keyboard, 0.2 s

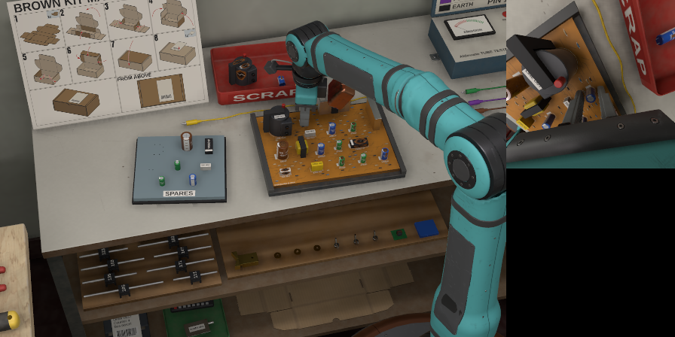R 129 1447 1345, 1 100 0, 8 0 100, 26. Camera 2287, 0 77 63, 100 -1 0

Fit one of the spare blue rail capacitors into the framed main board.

> r1
